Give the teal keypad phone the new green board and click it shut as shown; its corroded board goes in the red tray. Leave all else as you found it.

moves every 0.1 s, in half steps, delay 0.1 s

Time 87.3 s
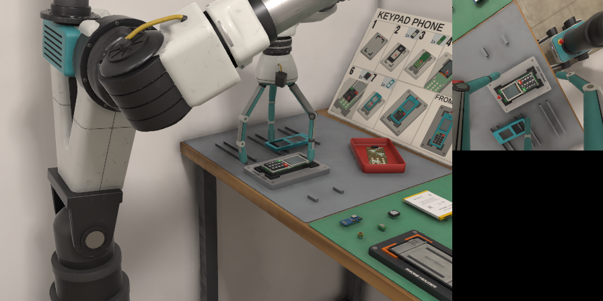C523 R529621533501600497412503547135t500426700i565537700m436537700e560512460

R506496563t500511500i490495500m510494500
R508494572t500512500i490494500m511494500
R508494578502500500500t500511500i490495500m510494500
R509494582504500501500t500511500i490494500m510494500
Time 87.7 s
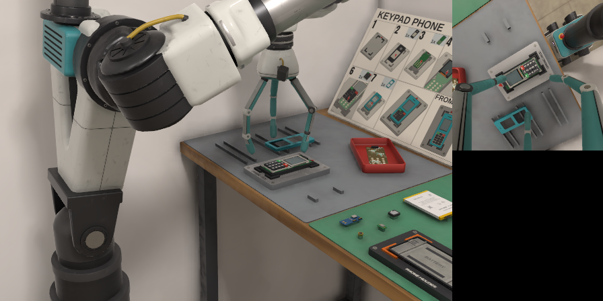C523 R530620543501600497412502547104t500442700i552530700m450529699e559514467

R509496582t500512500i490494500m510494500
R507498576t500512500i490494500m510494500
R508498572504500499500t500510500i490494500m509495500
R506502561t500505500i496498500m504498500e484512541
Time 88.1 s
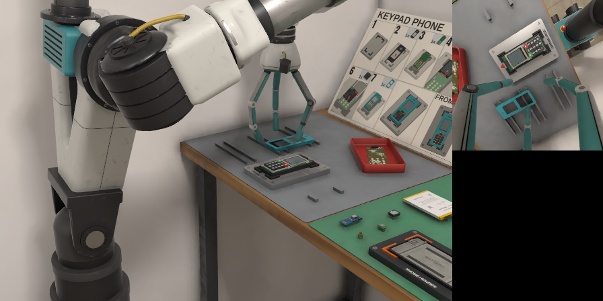C523 R532620554500600498412501547078t500456700i541524700m461522699e557518475

R504506552t500503500i496498500m503498500e487514536
R503512540t500507499i492496499m508495499
R502516527t500501500i498499500m501499500
R500516516
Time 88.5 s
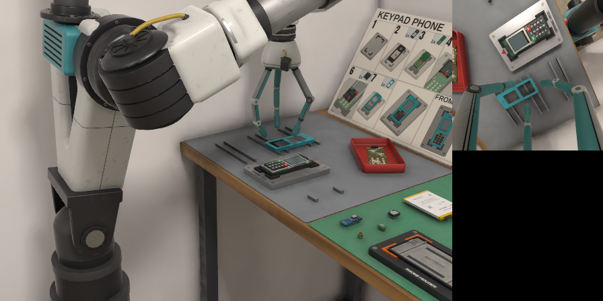C523 R533621564500600499412500547058t500465699i531518699m470517699e555520482

R498514508
Ri501500500
hold
hold
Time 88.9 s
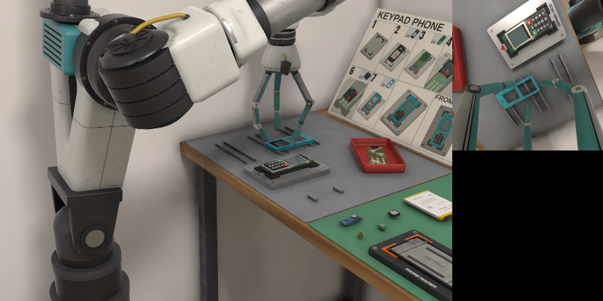C523 R533624565500600500412500547063t500462700i533519700m467519699e555521484

hold
R498506500
R498514500
R498524500
R498530501
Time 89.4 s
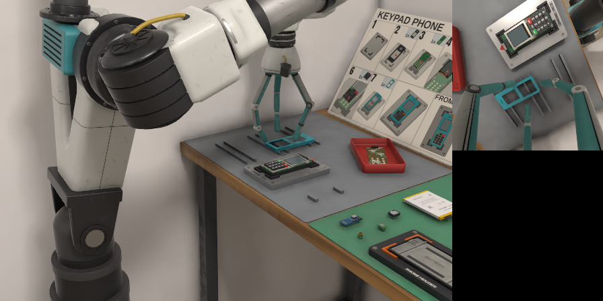C523 R533625565500600500412500547063t500462700i533519700m467519699e555522484

R498530501
R498526501
hold
R496508499
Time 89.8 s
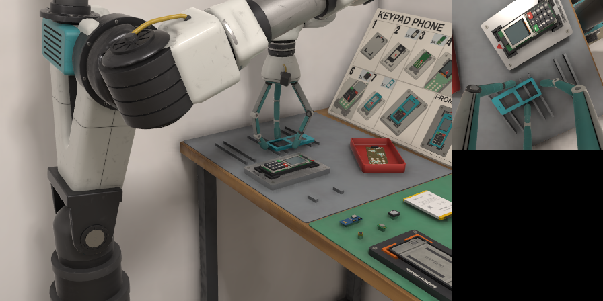C523 R533629565500600500412500547063t500462700i533519700m467519699e555524485

hold
R496502499
hold
hold
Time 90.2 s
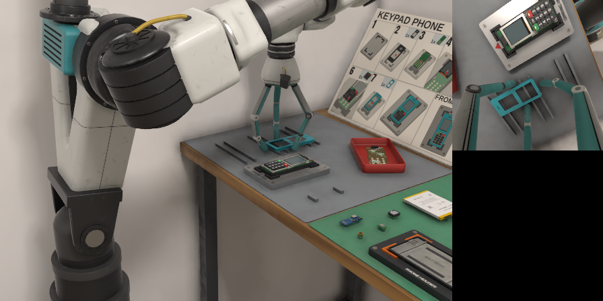C523 R533631565500600500412500547063t500462700i533519700m467519699e555525485

R498498501
hold
Rt500503500i497499500m502499500
Rt500509500i492496500m507496500
Rt500512500i489494500m510494500
Rt500501500i499499500m501500500
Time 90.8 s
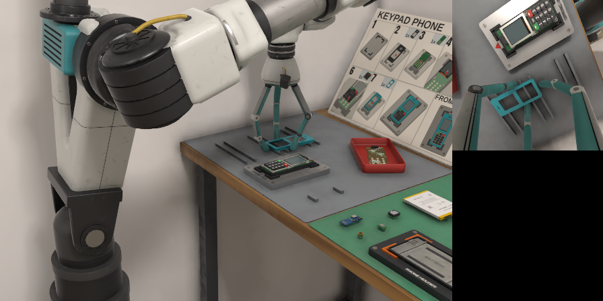C523 R533631565500600500412500547053t500468700i528517700m470518700e555525485

Rt500505498i495497498m508494498
Rt500512496i486492495m516489495
Rt500517495i481489493m521486493
Rt500515496i483490495
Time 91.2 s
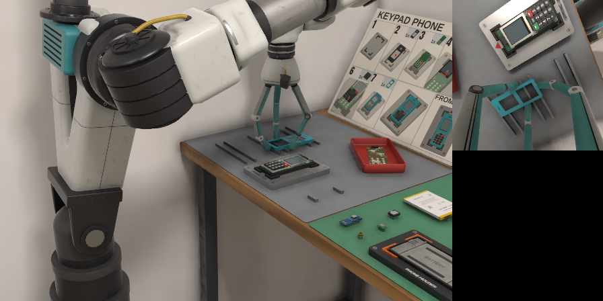C523 R533631565500600500412500547050t500469699i526515699m472518699e555525485

Rm520485494
Ri484491496
Rm519485494
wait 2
R498496500
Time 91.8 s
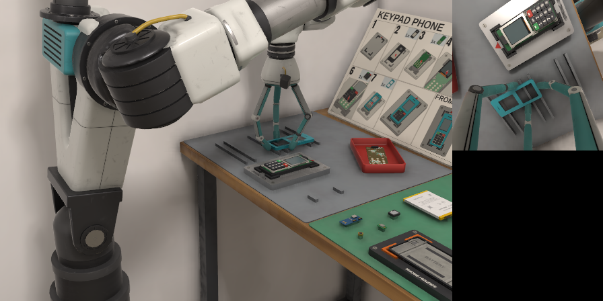C523 R533631565500600500412500547048t500470699i524514698m472517699e555525485

R498492500
R498488500
R498480500i484492496m519484494
R496470491
R493458476
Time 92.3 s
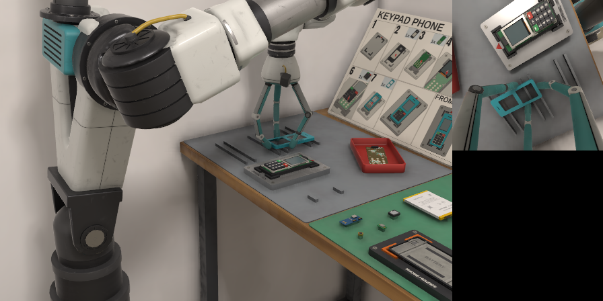C523 R533629565500600500412500547048t500470699i524515698m472517699e555524485

R489456444
R485460414
R482470387
R479478372
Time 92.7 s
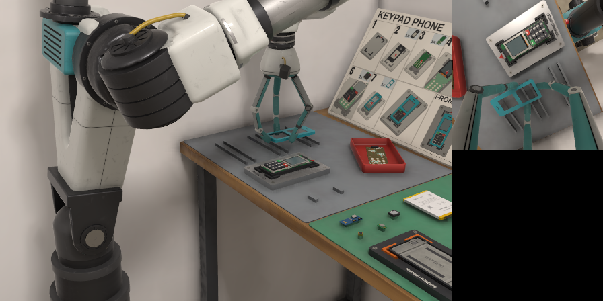C523 R532623558501600500412500547048t500469699i524515698m471516699e557519478

R479486372
R481494378
R482506401i486492496m520484493e514484425
R486516427
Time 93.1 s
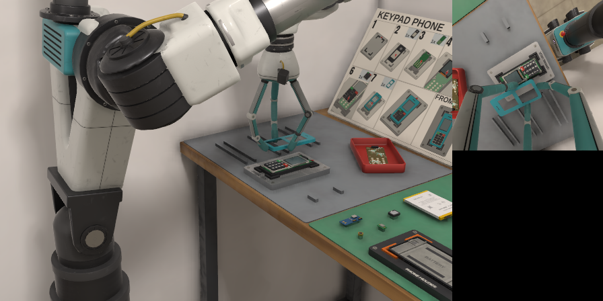C523 R530621541501600501412500547048t500469699i524515698m471516699e561514462

R490522456
R492524480
R496516493
hold
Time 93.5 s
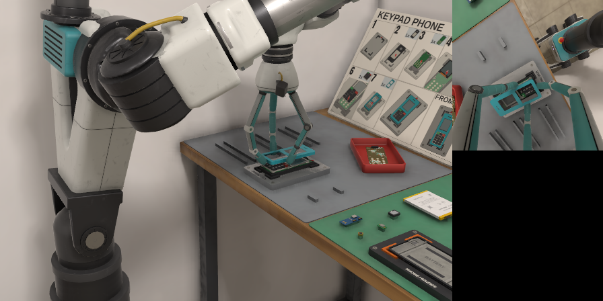C523 R528623529500600500412500547048t500469699i524515698m471516699e562513456

R498502500
hold
hold
R498504500502498500500
R497510497502496499500
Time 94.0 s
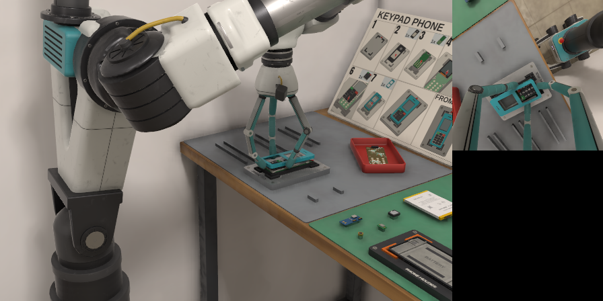C523 R528625528500600500412500547048t500469699i524515698m471516699e562513456

R497512495502496499500
R497510497i487492496m519483493
R498506500
hold
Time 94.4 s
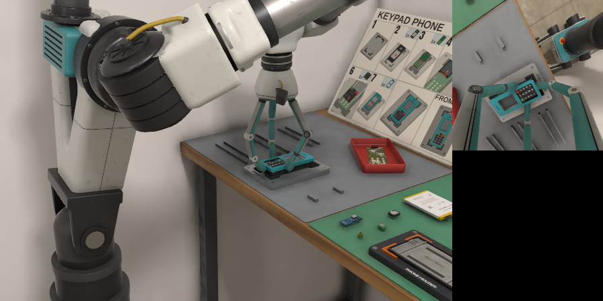C523 R528627528501600501411500546048t500469699i524515698m471516699e562514456

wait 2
Rt500512497i491494498m515488495
Rt500504499i497498499m505496499
Rt500499500i501500500m499500500
Rt500499500i501501500m499500500
Rt500499500i501501500m499501500
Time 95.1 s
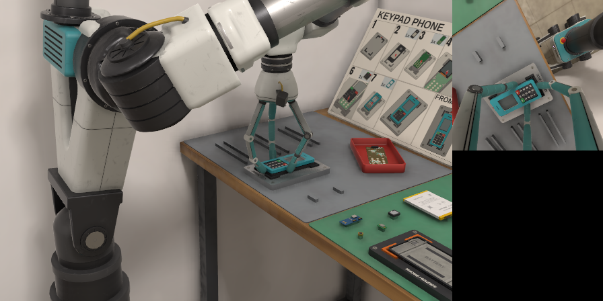C523 R528627528501600501411500545052t500467699i525515699m469517699e562514456

Rt500498500i502501500m498501500
Rt500497500i502501500m498501500
Ri502501500
Ri504502500m500501500
hold
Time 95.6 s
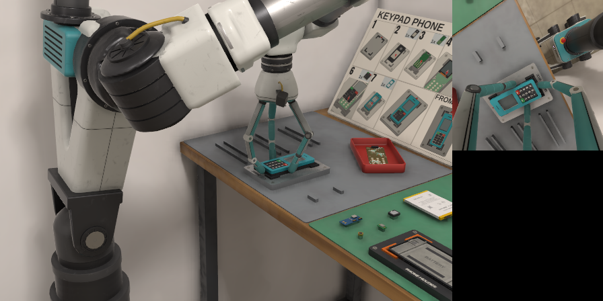C523 R528627528501600501411500545057t500464699i527517699m467518699e562514456

Rt500499501i504501501
Ri502501501
R498500501
hold
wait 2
